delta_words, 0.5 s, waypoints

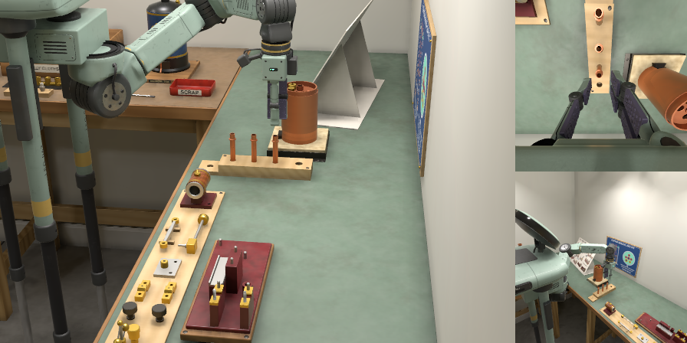R 35 637 1633, 0 100 1, 14 -1 99, 32. Camera 783, 0 43 90, 100 1 0

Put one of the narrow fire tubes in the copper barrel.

R left 1 down 22 near 4 tipaway 0
